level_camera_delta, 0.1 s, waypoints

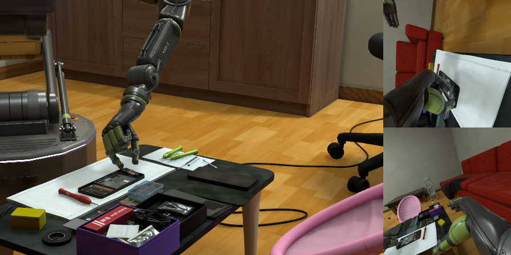R -562 277 1194, 85 50 16, 31 -22 -93, 96, tips 15 -12 123, 21 106 124, 4 106 125, -13 107 122, -28 104 102. L -144 489 1359, 34 82 -46, 84 -4 55, 12, tips 15 -28 124, 15 -66 125, 7 -43 74, -10 -40 66, -21 -39 59. Camera 796, 1 28 96, 100 -2 0

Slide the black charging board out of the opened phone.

R500500501 L500512500500500500499t500500500i500500500m500500500r500500500l500500500
